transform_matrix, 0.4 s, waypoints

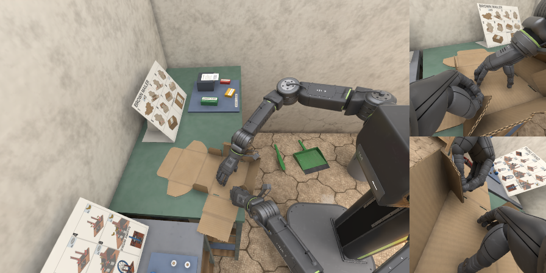R 596 -58 13, 5 -2 -100, 60 80 1, 79, tips 12 -6 104, 18 86 105, 3 86 105, -11 86 103, -23 85 87. L 545 22 50, -12 -63 -77, -98 20 -1, 0, tips 14 -43 98, 18 -49 103, 3 -50 103, -11 -51 102, -23 -53 92. Base. Camera 577 416 844, 14 -65 -75, -99 -11 -10
right matrix: -0.802 0.596 0.051 0.596 0.596 0.803 -0.019 -0.058 -0.052 0.015 -0.999 0.013; gripper: 0.079; thumb: 0.012 -0.006 0.104; index: 0.018 0.086 0.105; middle: 0.003 0.086 0.105; ring: -0.011 0.086 0.103; little: -0.023 0.085 0.087
left matrix: -0.159 -0.980 -0.121 0.545 -0.754 0.200 -0.626 0.022 0.638 -0.008 -0.770 0.050; gripper: 0.000; thumb: 0.014 -0.043 0.098; index: 0.018 -0.049 0.103; middle: 0.003 -0.050 0.103; ring: -0.011 -0.051 0.102; little: -0.023 -0.053 0.092
base: 0.000 0.000 0.000

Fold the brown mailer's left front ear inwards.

right matrix: -0.800 0.600 0.034 0.595 0.598 0.800 -0.040 -0.058 -0.051 -0.012 -0.999 0.006; gripper: 0.078; thumb: 0.013 -0.003 0.104; index: 0.018 0.085 0.105; middle: 0.004 0.089 0.106; ring: -0.011 0.086 0.102
left matrix: -0.190 -0.971 -0.148 0.542 -0.747 0.241 -0.620 0.022 0.638 -0.007 -0.770 0.049; gripper: 0.006; thumb: 0.013 -0.035 0.105; index: 0.017 -0.056 0.105; middle: 0.003 -0.046 0.106; ring: -0.011 -0.045 0.102; little: -0.023 -0.045 0.092
